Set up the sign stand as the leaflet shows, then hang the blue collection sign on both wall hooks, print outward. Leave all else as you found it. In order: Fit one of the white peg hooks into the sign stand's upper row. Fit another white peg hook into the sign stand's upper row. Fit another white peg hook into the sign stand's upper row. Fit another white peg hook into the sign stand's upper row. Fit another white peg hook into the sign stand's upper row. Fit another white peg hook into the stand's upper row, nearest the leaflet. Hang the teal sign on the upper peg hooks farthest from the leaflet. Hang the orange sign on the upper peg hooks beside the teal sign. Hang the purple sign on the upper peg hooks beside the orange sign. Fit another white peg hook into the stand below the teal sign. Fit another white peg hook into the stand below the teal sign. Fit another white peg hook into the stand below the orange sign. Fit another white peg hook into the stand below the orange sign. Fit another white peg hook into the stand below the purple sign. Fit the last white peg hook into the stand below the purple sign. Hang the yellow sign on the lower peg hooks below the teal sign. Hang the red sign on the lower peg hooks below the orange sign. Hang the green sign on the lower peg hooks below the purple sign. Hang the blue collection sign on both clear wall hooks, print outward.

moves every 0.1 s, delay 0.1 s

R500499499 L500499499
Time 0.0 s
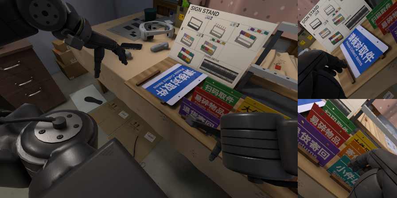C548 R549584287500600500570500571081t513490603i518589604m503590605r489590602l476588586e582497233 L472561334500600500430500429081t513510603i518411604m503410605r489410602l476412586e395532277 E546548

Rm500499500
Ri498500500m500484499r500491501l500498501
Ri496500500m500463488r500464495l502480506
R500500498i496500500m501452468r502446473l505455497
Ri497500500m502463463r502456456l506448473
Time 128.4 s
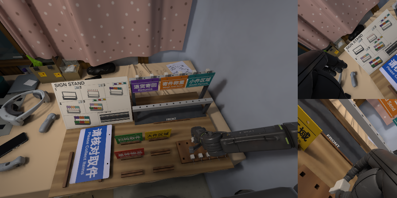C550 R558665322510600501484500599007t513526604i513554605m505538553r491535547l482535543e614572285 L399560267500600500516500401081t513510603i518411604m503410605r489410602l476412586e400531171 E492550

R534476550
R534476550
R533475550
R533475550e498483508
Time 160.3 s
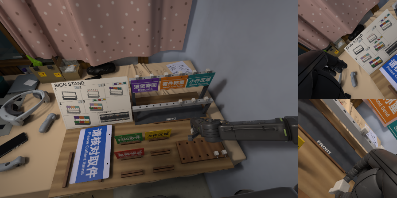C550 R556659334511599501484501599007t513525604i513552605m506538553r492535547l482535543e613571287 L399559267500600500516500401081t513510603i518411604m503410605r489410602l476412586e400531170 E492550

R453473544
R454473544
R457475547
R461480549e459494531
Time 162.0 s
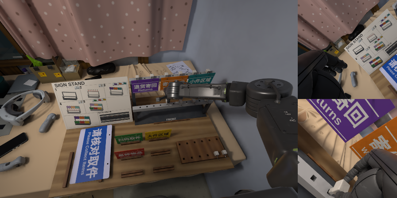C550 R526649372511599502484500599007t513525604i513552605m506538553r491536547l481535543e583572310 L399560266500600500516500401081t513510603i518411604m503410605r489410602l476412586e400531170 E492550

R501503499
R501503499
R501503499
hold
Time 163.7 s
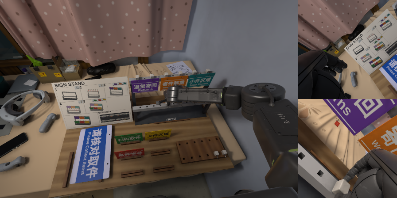C550 R527655372511599502484500599012t512522604i513556606m506538553r491536547l481535543e581575310 L399560266500600500516500401081t513510603i518411604m503410605r489410602l476412586e400531170 E492550

Rt500496500r500500504l501498504
Rm500500505r500499503l501497504
R500498499m500500505r500499506l501498505
R500491499
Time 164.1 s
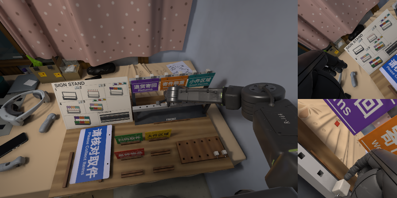C550 R527655372511599502484500599019t512517604i513561606m506537558r491535550l482533546e581575310 L399560266500600500516500401081t513510603i518411604m503410605r489410602l476412586e400531170 E492550

R501483497m500500503r500500504
R503477485l500500501e515485498
R507476470l500500501e525484493
R515486454e532491486
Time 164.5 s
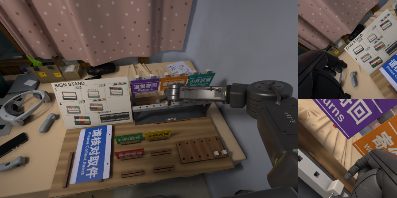C550 R527650371511599502484500599019t512517604i513561606m506537562r491534555l482532549e584573310 L399560266500600500516500401081t513510603i518411604m503410605r489410602l476412586e400531170 E492550

R525498446e538495479
R537510447e540500473
R546516452
R552519457
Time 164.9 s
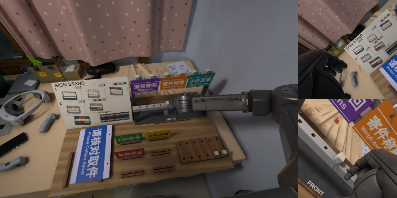C550 R535648354511599503484499599019t512517604i513561606m506537562r491534555l482532550e597570303 L399560266500600500516500401081t513510603i518411604m503410605r489410602l476412586e400531170 E492550

R554520458
R554520459
R553520459
R553520459
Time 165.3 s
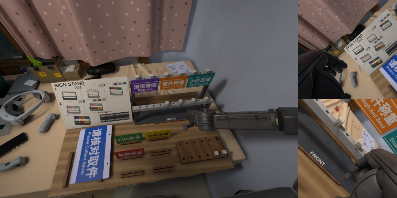C550 R553654340510599502484499599019t512517604i513561606m506537562r491534555l482532550e611570290 L399559267500600500516500401081t513510603i518411604m503410605r489410602l476412586e400531170 E492550

R553520459
R553520459
R553520459
R550520462
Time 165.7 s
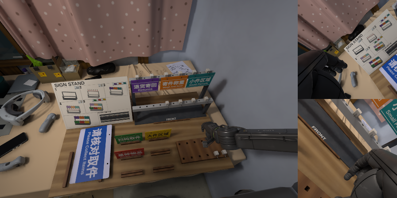C550 R574663325510599502484499599019t512517604i513561606m506537562r491534555l482532550e621568276 L399559267500600500516500401081t513510603i518411604m503410605r489410602l476412586e400531171 E492550

R545521465
R535525473
R525529480e498507501
R514529489
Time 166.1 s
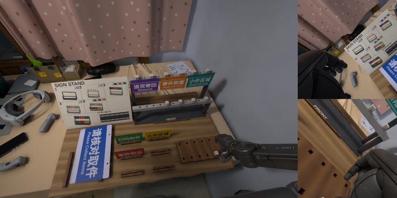C550 R589671314510599502484499599019t512517604i513561606m506537562r491534555l482532550e625566267 L399559267500600500516500401081t513510603i518411604m503410605r489410602l476412586e400531171 E492550

R507525495
R502517498
hold
hold
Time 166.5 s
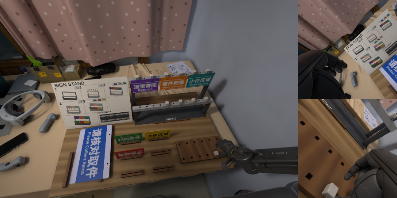C550 R592679312510599502484500599019t512517604i513561606m506537562r491534555l482532550e623570269 L399560267500600500516500401081t513510603i518411604m503410605r489410602l476412586e400531170 E492550

hold
R500506499t500502500i500498500
R500513500t501505499i501494499
R500518500t500502500i500498500
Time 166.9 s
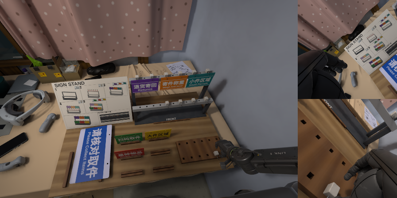C550 R592681312510599502484500599018t512518604i513561606m506537562r491534555l482532550e623571270 L399560267500600500516500401081t513510603i518411604m503410605r489410602l476412586e400531171 E492550

R499518500
R499513499
hold
hold
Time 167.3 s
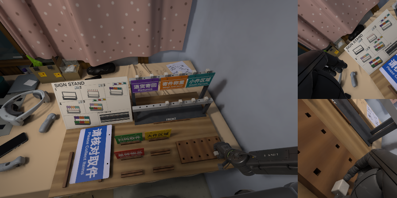C550 R592686312510599502484500599016t513520604i513559606m506537562r491534555l482532550e621575272 L399560267500600500516500401081t513510603i518411604m503410605r489410602l476412586e400531170 E492550

Rt500502500i500496500
Rt500504500i500494500
Rt500504500i500494500
Rt500504500i500494500
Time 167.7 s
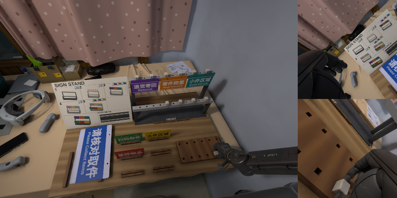C550 R592686312510599502484500599012t513522604i513555606m506537562r491534555l482532550e620576272 L399560267500600500516500401081t513510603i518411604m503410605r489410602l476412586e400531171 E492550

Rt500504500i501494500
Rt500501500i500497499
Rt500505499i501493498
Rt501510497i502489496m500500497r500500498l501501498
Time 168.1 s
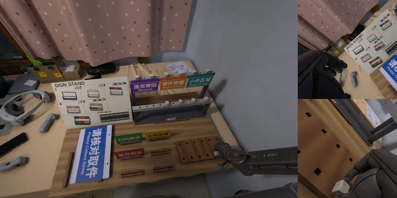C550 R592686312510599502484500599009t513523605i513553606m506537562r491534555l482532550e621576272 L399560267500600500516500401081t513510603i518411604m503410605r489410602l476412586e400531171 E492550

Rt501512496i502487495
Ri502488496r500500498
Rt501513497i502487496m500500497r500500498l500500498
Rr500500498
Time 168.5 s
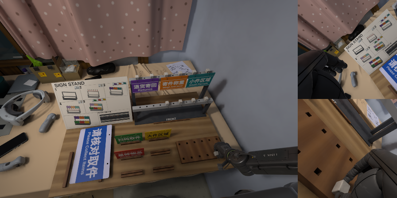C550 R592686312510599502484500599008t513524604i513552605m506537559r491534553l482533548e620576272 L399560267500600500516500401081t513510603i518411604m503410605r489410602l476412586e400531170 E492550

Rm500500497r500500498l500500498
hold
R500499500t501512496m500500497r500500498l501501498
R500494500
R500487500
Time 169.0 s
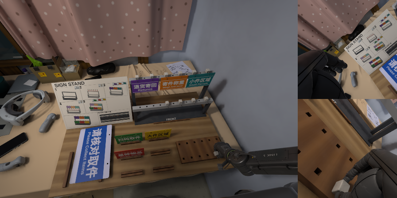C550 R592686312510599502484500599007t513525605i513552606m506537556r491534551l482534545e620576272 L399560267500600500516500401081t513510603i518411604m503410605r489410602l476412586e400531171 E492550

R500480499m500501498r500501498l500500498
R499475500
R492469504
R483465509
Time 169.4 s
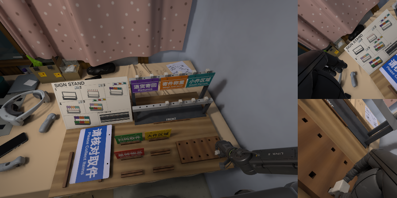C550 R592680312511599502484500599008t513524604i513552606m506538553r492535549l482534543e623571270 L399560267500600500516500401081t513510603i518411604m503410605r489410602l476412586e400531171 E492550

R467468518r500501499l500501500
R455474525
R446478529e487507528
R443479531e482508535
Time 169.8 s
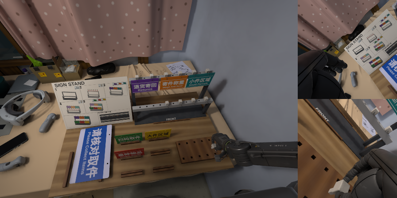C550 R582669318511599502484500599008t513524604i513552606m506538553r492536548l482535543e623568270 L399560267500600500516500401081t513510603i518411604m503410605r489410602l476412586e400531171 E492550

R443480531
R443480530
R443480530
R443479530e468507540
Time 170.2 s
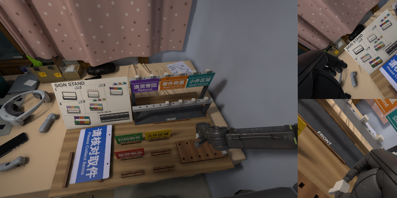C550 R565663327511599502484500599008t513524604i513552606m506538553r492536548l482535543e616571282 L399560267500600500516500401081t513510603i518411604m503410605r489410602l476412586e400531170 E492550

R443479530e464505541
R443479531
R443479531
R443479530
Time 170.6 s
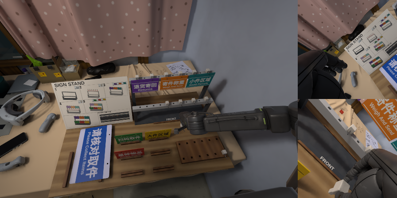C550 R542655338511599502484500599008t513524604i513552606m506538553r492536548l482535543e604573296 L399559267500600500516500401081t513510603i518411604m503410605r489410602l476412586e400531170 E492550

R444479530e454499532
R444480530
R447481534
R453485539
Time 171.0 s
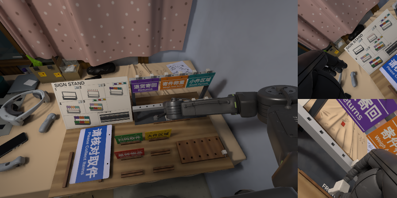C550 R524649348511599502484500599008t513524604i513552606m506538553r492536548l482535543e588574307 L399559266500600500516500401081t513510603i518411604m503410605r489410602l476412586e400531170 E492550

R467491543
R481499543e467499511
R492507533
R498511521
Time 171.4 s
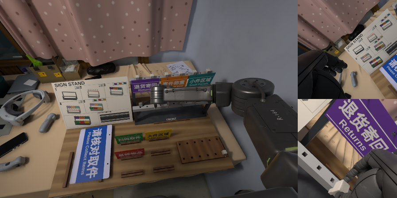C550 R508645361511599501484501599008t513524604i513552606m506538553r492536548l482535543e573574313 L399560266500600500516500401081t513510603i518411604m503410605r489410602l476412586e401531170 E492550

R501509509
R503505503
hold
hold
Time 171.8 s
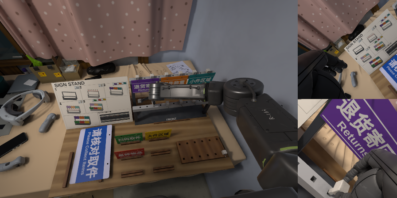C550 R506648369511599502484500599008t513524604i513552606m506538553r492536548l482535543e569575314 L399560266500600500516500401081t513510603i518411604m503410605r489410602l476412586e400531170 E492550

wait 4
R502499499
Rt502512497
hold
hold
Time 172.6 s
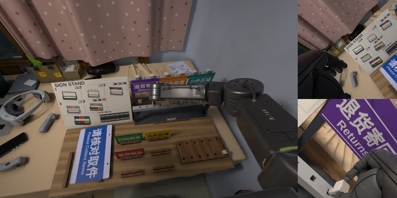C550 R507648369511599502484500599008t513524604i513552606m506538553r492536548l482535543e569575314 L399560266500600500516500401081t513510603i518411604m503410605r489410602l476412586e400531170 E492550

R501500499
R502501499
R502502499
R502503499
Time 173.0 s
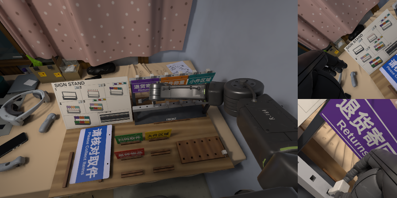C550 R507648369511599502484500599008t513524604i513552606m506538553r492536548l482535543e569575314 L399560266500600500516500401081t513510603i518411604m503410605r489410602l476412586e400531170 E492550

R501503499
R501503499
R501503499
hold
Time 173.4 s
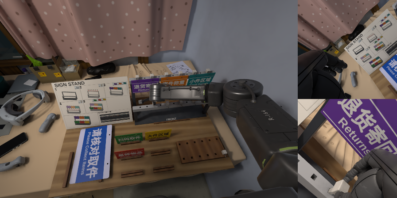C550 R507650369511599502484500599008t513524604i513552606m506538553r492536548l482535543e569576313 L399560266500600500516500401081t513510603i518411604m503410605r489410602l476412586e400531170 E492550

hold
hold
R501503499
R501507499
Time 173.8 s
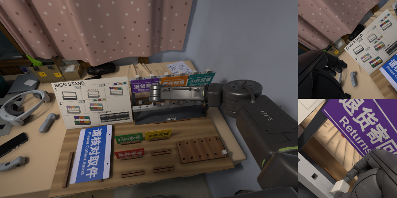C550 R507650369511599502484500599008t513524604i513552606m506538553r492536548l482535543e569576313 L399560266500600500516500401081t513510603i518411604m503410605r489410602l476412586e400531170 E492550

R501510499
R501510499t501510498i501490497
R501507499t500503499i500497499
Rt500499500i500501500
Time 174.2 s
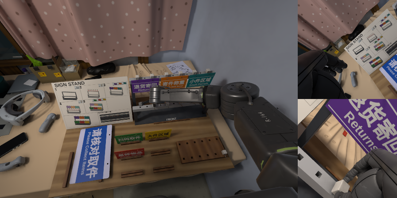C550 R507654369511599502484500599008t513524605i513552606m506538553r492536548l482535543e568578313 L399560266500600500516500401081t513510603i518411604m503410605r489410602l476412586e400531170 E492550

Rt500499500i500501500
Rt500498500i500502500
Rt500498500i500502500
Rt500494500i500507500m500500501r500499501l500500501
Ri500507500m500499505r500499504l501498502
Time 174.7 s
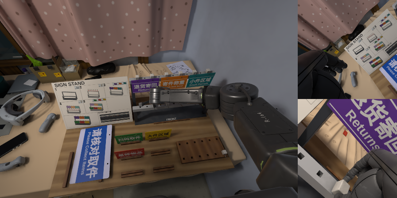C550 R507654369511599502484500599013t513521605i513555606m506538553r492536548l482535543e568578313 L399560266500600500516500401081t513510603i518411604m503410605r489410602l476412586e400531170 E492550

Rt500497500r500499503l500498505
Rm499500505r500498503l500499503
Rm499500505r500498503l500500502
Rl500500501
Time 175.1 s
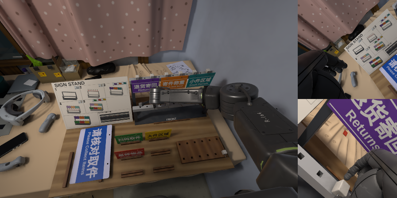C550 R507654369511599502484500599019t513517605i513561606m505537558r492534551l482533547e568578313 L399560266500600500516500401081t513510603i518411604m503410605r489410602l476412586e400531170 E492550

R501498499m500499503r500500502l500500501
R501491499l500500501
R501483497m500500501r500500501l501500501
R503477485r500500501l501500501e513486502
